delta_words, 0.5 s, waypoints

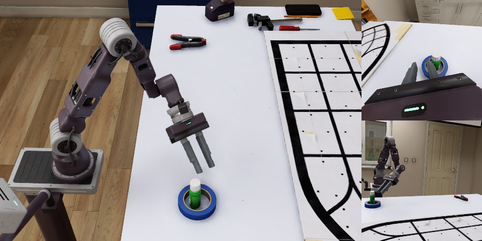R 58 962 787, 40 63 -67, -86 0 -52, 30. Camera 1073, -1 70 71, 100 1 0

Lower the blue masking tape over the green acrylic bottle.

R left 16 up 75 away 28 tipaway 0 open 51
